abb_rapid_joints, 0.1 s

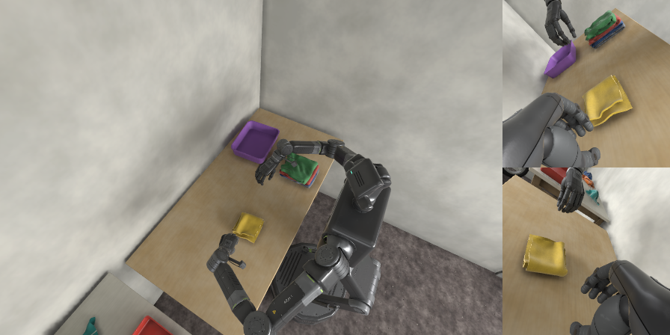R joints 42 47 -42 107 80 -64 -26, 447 -140 176, 6 13 -99, 40 91 14, 42, tips 15 18 124, 21 76 125, 4 76 125, -13 76 122, -27 78 109. L joints 55 66 -71 96 118 -52 -68, 420 251 123, 4 -17 -99, -21 96 -17, 24, tips 15 -27 125, 21 -66 125, 4 -67 125, -13 -67 121, -27 -69 109. Torso joints 347. Base. Camera 122 613 1383, 29 -53 -80, -87 -49 0
T_ROB_R: MoveAbsJ [42.2,46.6,-42.0,106.9,80.4,-64.5,-25.6], vmax, fine, tool0;
T_ROB_R: g_MoveTo 42.5;
T_ROB_R: Set_thumb [14.9,18.1,124.0];
T_ROB_R: Set_index [21.2,75.6,125.3];
T_ROB_R: Set_middle [3.9,75.6,124.7];
T_ROB_R: Set_ring [-12.8,75.7,122.0];
T_ROB_R: Set_little [-27.4,77.8,109.1];
T_ROB_L: MoveAbsJ [54.8,66.1,-70.5,96.4,118.1,-51.9,-68.2], vmax, fine, tool0;
T_ROB_L: g_MoveTo 24.2;
T_ROB_L: Set_thumb [15.2,-27.3,124.7];
T_ROB_L: Set_index [20.8,-66.3,125.4];
T_ROB_L: Set_middle [4.1,-66.7,125.3];
T_ROB_L: Set_ring [-12.6,-66.6,121.1];
T_ROB_L: Set_little [-27.4,-68.9,108.8];
Set_torso [346.5];
Set_base [0.0,0.0,0.0];

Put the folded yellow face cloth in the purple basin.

T_ROB_R: MoveAbsJ [43.4,42.4,-44.6,105.3,79.2,-65.5,-27.8], vmax, fine, tool0;
T_ROB_R: g_MoveTo 42.3;
T_ROB_R: Set_thumb [15.0,18.0,124.0];
T_ROB_R: Set_index [21.1,76.0,125.3];
T_ROB_R: Set_middle [3.8,75.5,124.8];
T_ROB_R: Set_ring [-12.9,75.6,122.0];
T_ROB_R: Set_little [-27.4,77.6,109.1];
T_ROB_L: MoveAbsJ [54.8,66.1,-70.5,96.4,118.2,-51.9,-68.2], vmax, fine, tool0;
T_ROB_L: g_MoveTo 24.4;
T_ROB_L: Set_thumb [15.2,-26.8,124.8];
T_ROB_L: Set_index [21.1,-66.1,125.0];
T_ROB_L: Set_middle [3.8,-67.0,125.5];
T_ROB_L: Set_little [-27.3,-68.9,108.7];
Set_base [0.1,0.0,0.0];
